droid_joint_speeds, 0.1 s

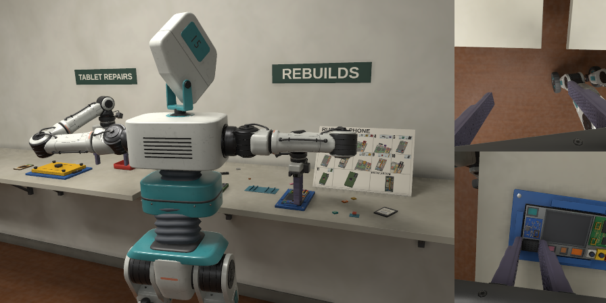R joints 93 93 -102 128 -96 83 -44, 308 -396 31, 0 0 -100, 98 -18 0, 29. L joints 135 98 -107 130 103 -114 35, 269 410 179, 0 0 -100, 0 -100 0, 128. Torso joints 388. Base. Camera -1211 -488 616, 94 24 -24, 24 -97 -4

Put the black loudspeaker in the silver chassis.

[0.01, 0.00, 0.01, 0.00, 0.01, 0.01, 0.00, 0.68, 0.00, 0.00, 0.00, 0.00, 0.00, 0.00, 0.00, 0.00, 0.000, 0.000, 0.000, 0.00]
